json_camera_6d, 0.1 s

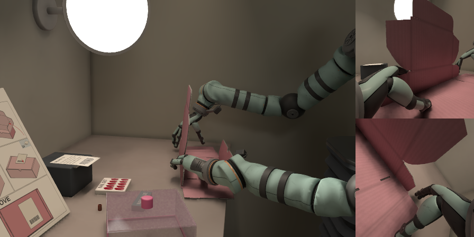R 42 91 1279, 8 98 19, -99 10 -14, 81, tips 13 -11 103, 18 89 104, 4 90 105. L 32 147 991, -14 41 90, 89 45 -7, 59, tips 18 -8 105, 18 -81 105, 3 -78 105. Base. Camera 1120, 3 -98 -17
{"right": {"position": [0.042, 0.091, 1.279], "rotation": [0.152, 0.175, -0.973, -0.985, 0.104, -0.136], "gripper": 0.081, "thumb": [0.013, -0.011, 0.103], "index": [0.018, 0.089, 0.104], "middle": [0.004, 0.090, 0.105]}, "left": {"position": [0.032, 0.147, 0.991], "rotation": [0.440, -0.790, 0.426, 0.888, 0.455, -0.074], "gripper": 0.059, "thumb": [0.018, -0.008, 0.105], "index": [0.018, -0.081, 0.105], "middle": [0.003, -0.078, 0.105]}, "base": [0.000, 0.000, 0.000]}

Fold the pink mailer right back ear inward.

{"right": {"position": [0.042, 0.104, 1.281], "rotation": [0.152, 0.177, -0.972, -0.986, 0.101, -0.135], "gripper": 0.081, "thumb": [0.013, -0.010, 0.103], "index": [0.018, 0.089, 0.104], "middle": [0.004, 0.090, 0.105]}, "left": {"position": [0.034, 0.154, 0.994], "rotation": [0.439, -0.796, 0.417, 0.890, 0.450, -0.078], "gripper": 0.067, "thumb": [0.012, 0.001, 0.105], "index": [0.018, -0.080, 0.105], "middle": [0.003, -0.078, 0.105]}, "base": [0.000, 0.000, 0.000]}
